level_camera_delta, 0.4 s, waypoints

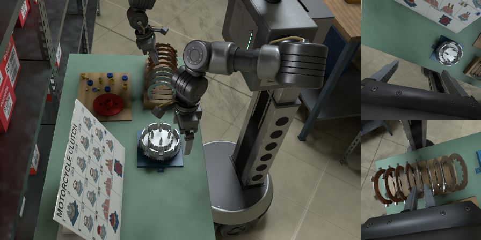R -5 1007 1232, 39 92 -1, 4 -3 -100, 17. L 84 859 711, 0 100 0, -23 0 97, 110. Camera 1151, 7 74 67, 100 -9 0

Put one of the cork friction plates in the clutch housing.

R503505499500500500500 L500500500
